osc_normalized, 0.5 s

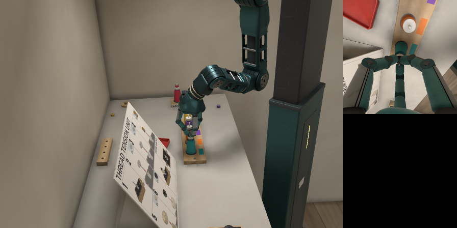R 175 244 107, 3 6 -100, -92 -40 -6, 6, tips 0 -13 151, 8 4 150, -10 6 151. Base. Camera -535 1158 822, 58 -66 -48, -77 -63 -6

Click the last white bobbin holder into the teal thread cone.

[0.000, -0.001, 0.035, 0.000, 0.000, 0.000, 0.57, 0.000, -0.065, 0.006, 0.091, 0.057, 0.008, -0.078, 0.049, 0.004, 0.000, 0.000, 0.000]
